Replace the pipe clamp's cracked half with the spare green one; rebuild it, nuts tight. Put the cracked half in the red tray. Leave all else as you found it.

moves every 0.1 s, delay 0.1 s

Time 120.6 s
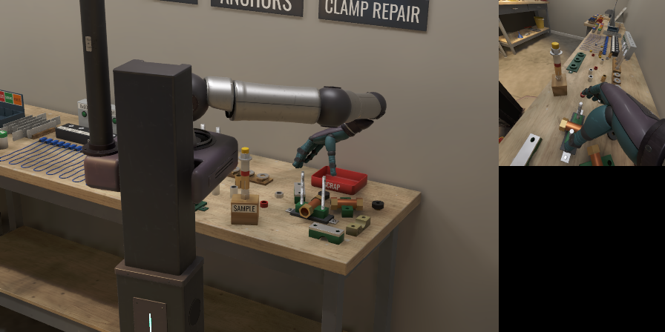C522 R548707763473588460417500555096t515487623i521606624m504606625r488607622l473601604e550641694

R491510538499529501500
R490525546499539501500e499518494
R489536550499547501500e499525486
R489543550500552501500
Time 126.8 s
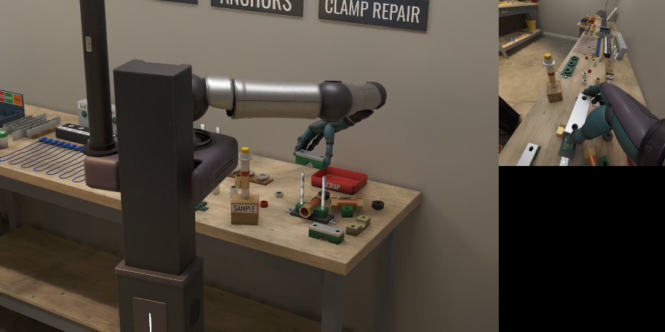C522 R548701763472587459417499556086t515499626i521601625m505600626r488597622l472596607e550638694

R500507494
hold
hold
hold
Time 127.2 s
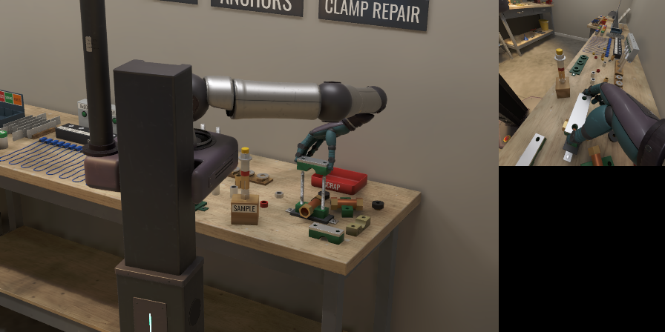C522 R548704761474587457414500551086t515499626i521601625m505600626r488597622l472596607e550639695

R498502499e500506502
R497506500
R497509500
R498509500
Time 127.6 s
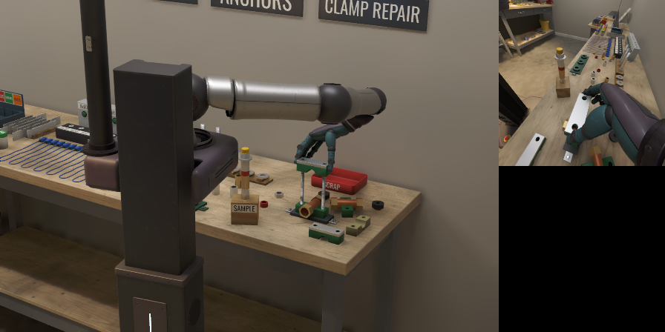C522 R548705761474587457414500551086t515499626i521601625m505600626r488597622l472596607e550640695

R499506499
R499503499
Rt504545498m500482500
hold
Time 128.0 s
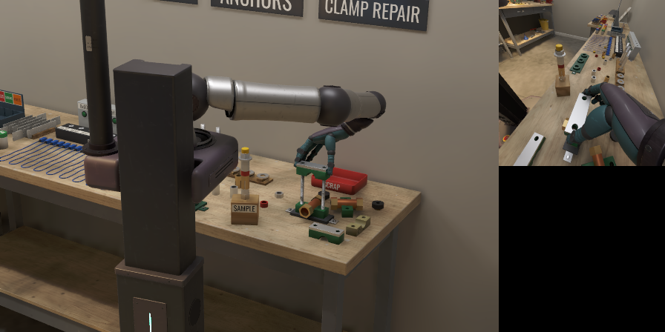C522 R548707761474587457414500552086t515499626i521601625m505600626r488597622l472596607e550642695

hold
hold
R499504499500500501500
R499510499500501501500
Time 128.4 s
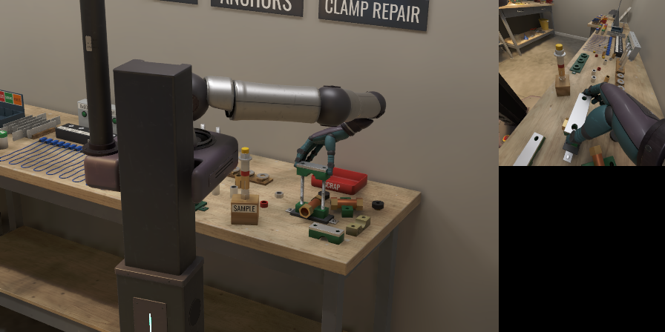C522 R548707761474587457414500552087t515498626i521600625m504599626r488597622l472596607e550642695

R499515500
R499516500t502545498m501484500
R498512500
hold
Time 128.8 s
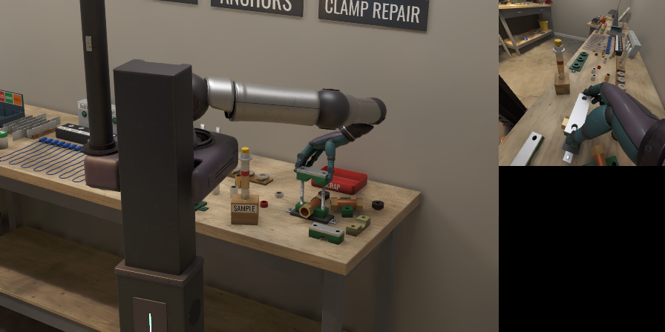C522 R548712761473586457415499552087t515498626i521600625m504599626r488597622l472596607e549644696

R499502499
hold
hold
hold
R499508499
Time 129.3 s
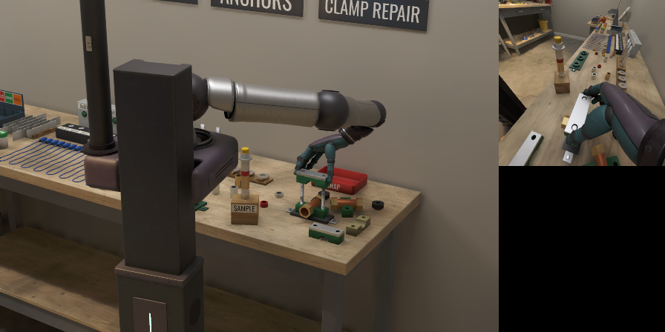C522 R548713761473586457415499552087t515498626i521600625m504599626r488597622l472596607e549645696

R499517500
R498527500
R499531500
R499532499t501544498m500483500e493521509
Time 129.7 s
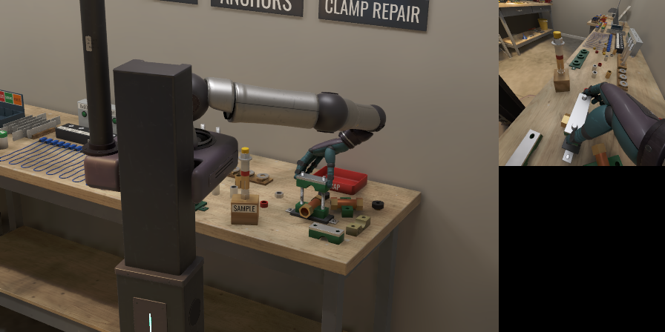C522 R548718761473586457415499552087t515498626i521600625m504599626r488597622l472596607e548647698

R499530499
R499526499
R498519500
R499512500
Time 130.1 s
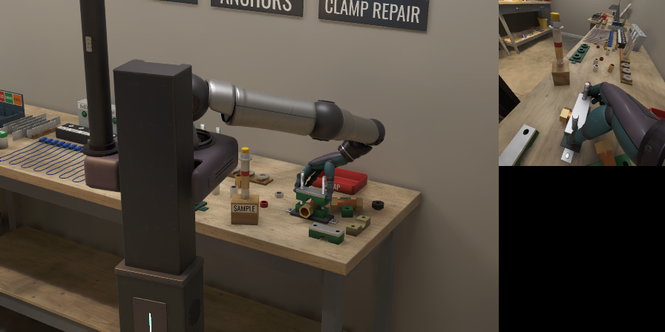C522 R548729761473586457415499552087t514498626i521600625m503599626r488597622l472596607e546654701

hold
hold
R499500499
hold
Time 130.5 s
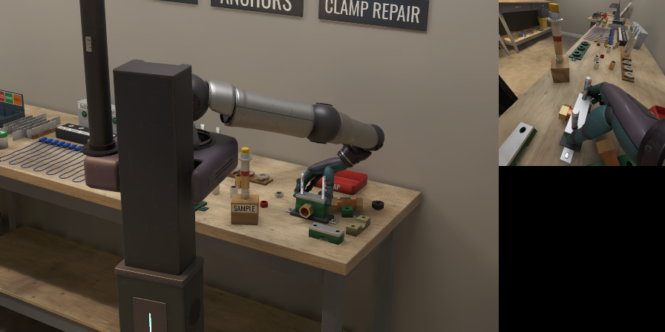C522 R548731761473586457415499552087t514498626i521600625m504599626r488597622l472596607e545655702

hold
R499500499t501533501i499475503m501487501
Rt500511502i500492502m500496501l500501500
Rt500499500i500501500m500501500r500501500
Rt500498500i500502500m500503500r500504500l500503499
Rt500498500i500503500m500504500r500505500l500504498
